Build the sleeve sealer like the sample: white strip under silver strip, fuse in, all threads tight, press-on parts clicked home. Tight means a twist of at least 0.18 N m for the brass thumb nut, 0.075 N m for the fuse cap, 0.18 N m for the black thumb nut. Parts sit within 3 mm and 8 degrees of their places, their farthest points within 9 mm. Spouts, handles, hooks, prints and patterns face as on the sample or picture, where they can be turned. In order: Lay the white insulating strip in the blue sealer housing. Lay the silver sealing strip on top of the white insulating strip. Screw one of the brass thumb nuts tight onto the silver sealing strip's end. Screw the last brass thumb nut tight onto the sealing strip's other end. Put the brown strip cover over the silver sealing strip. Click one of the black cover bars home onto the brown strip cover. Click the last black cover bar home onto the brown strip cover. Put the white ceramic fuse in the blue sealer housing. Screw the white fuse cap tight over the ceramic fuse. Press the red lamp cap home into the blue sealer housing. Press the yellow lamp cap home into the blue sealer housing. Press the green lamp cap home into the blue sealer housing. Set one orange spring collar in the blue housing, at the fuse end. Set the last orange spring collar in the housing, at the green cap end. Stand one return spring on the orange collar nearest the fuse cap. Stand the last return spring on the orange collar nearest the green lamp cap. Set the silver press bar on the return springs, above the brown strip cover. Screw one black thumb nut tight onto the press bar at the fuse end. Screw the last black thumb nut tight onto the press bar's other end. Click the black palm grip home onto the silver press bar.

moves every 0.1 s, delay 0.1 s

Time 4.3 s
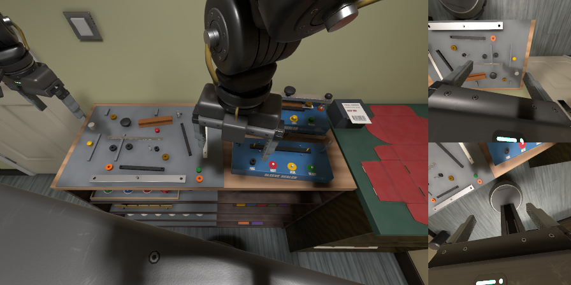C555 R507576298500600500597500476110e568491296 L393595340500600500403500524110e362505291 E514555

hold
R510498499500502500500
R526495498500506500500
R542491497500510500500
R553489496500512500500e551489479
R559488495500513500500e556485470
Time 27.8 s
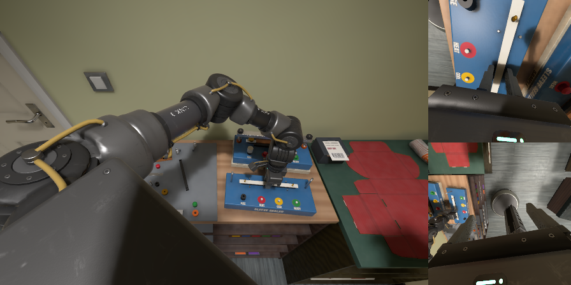C549 R605562245500600500523500403110e620487184 L553674345500600500510500600026e502574353 E540549

L493479501
L483469503
L467468504500499500500
L455471506500499500504
L450472506499498500500
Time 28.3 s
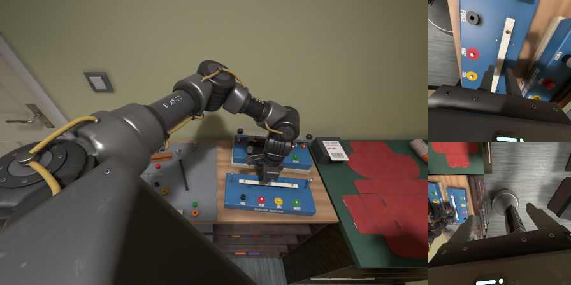C549 R605562245500600500523500403110e620487184 L542661347500600501509499600025e489564361 E540549

L448475507e452480520
L447479507e450480517
L446486506500499501500
L444493506
L444500507500499500500
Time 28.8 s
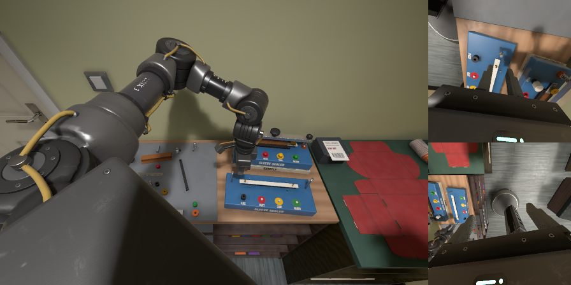C549 R605562245500600500523500403110e620487184 L515652350500600501507499600029e464557369 E540549

L443505507499498500500
L444509507
L444511508
L445511507500499501500
L446511506500498500500e445500490
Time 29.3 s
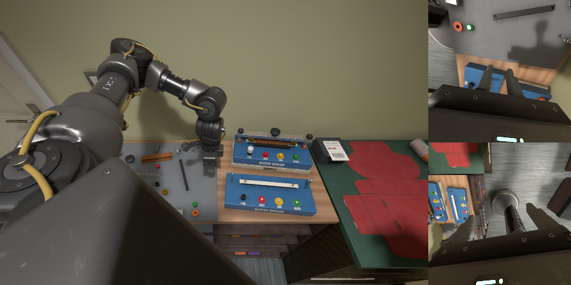C549 R605562245500600500523500403110e621487184 L490656353500600500505500600029e435559368 E540549

L446511506
L444511507500499500500
L445511507500499500500
L444512508
L445512507500498500500
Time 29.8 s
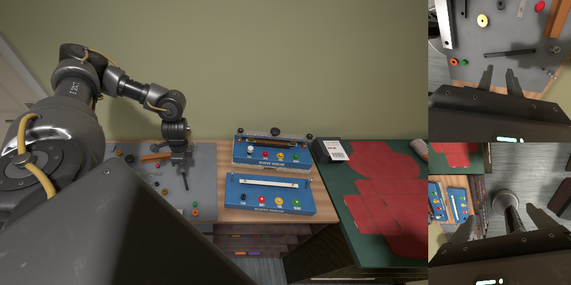C549 R605561245500600500523500403110e620487184 L462661357500600500503500600029e407559359 E540549

L445511507
L444511507
L444511507501499500500
L445511507501498500500
L445511507
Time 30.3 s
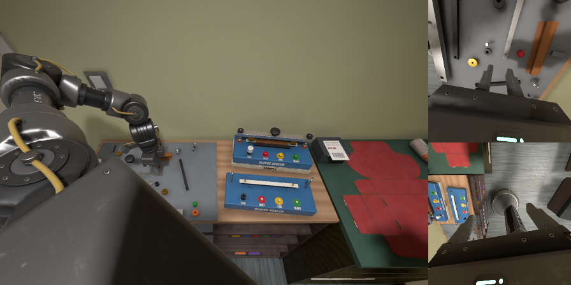C549 R605561245500600500523500403110e620487184 L434667361500600500501500600029e387558345 E540549

L449512507500499500500
L453512506500499501500
L466514504
L481517502
L492516501
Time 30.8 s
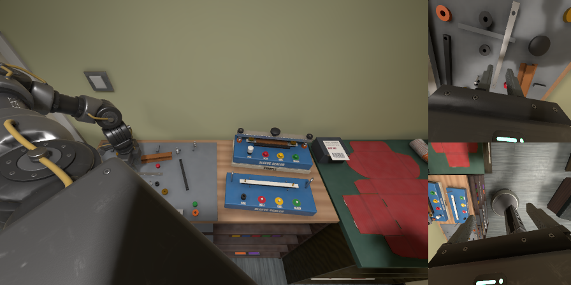C549 R605561245500600500523500403110e621487184 L412673364500600500499500600029e381557339 E540549

hold
hold
hold
hold
L499508500500501503500
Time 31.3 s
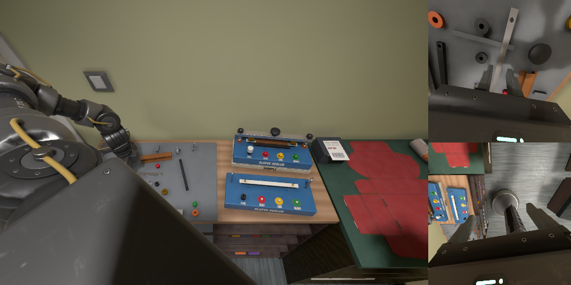C549 R605561245500600500523500403110e620487184 L410677364500600500499500600029e382558339 E540549

L498515500500502506500
L499518500
L499515501500500502500
L499510500
L499505499
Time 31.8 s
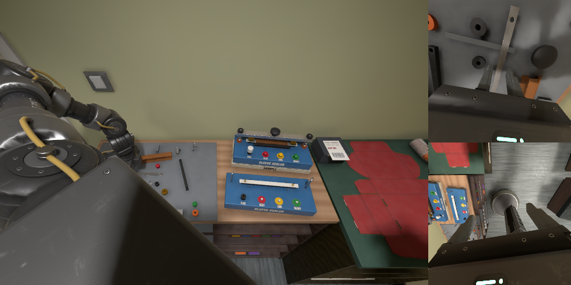C549 R605561245500600500523500403110e620487183 L410683364494600500500500600029e387561344 E540549

hold
hold
L501500500
L501500500500500500480
hold
